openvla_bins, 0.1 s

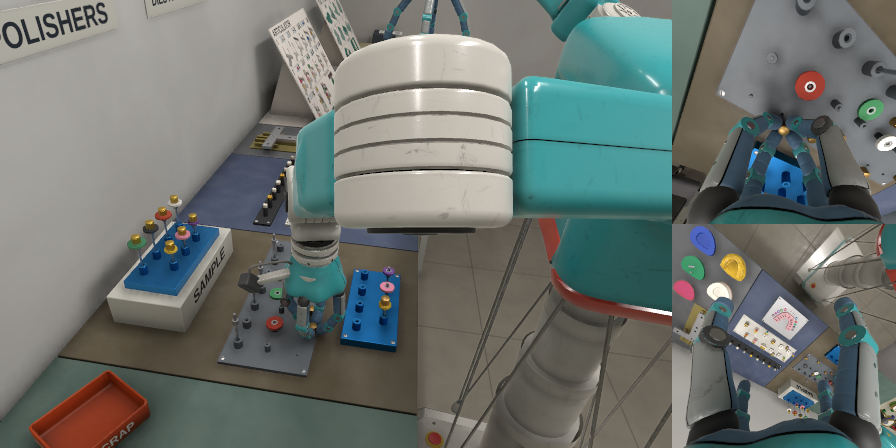R 168 -345 831, -4 84 55, -26 52 -81, 126, tips 0 -73 123, 72 0 123, 0 72 123, -72 0 123. L -33 143 641, -5 83 55, -94 -22 25, 11, tips 0 12 123, 12 0 124, 0 -12 124, -12 0 124. Camera 1341, 4 -84 -55

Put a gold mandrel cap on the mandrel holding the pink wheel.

128 128 128 128 128 128 255 128 128 128 128 128 128 128 128 128 128 128 128 128 128 128 128 128 128 0 128 129 128 128 128 128 128 128 128 128 128 128
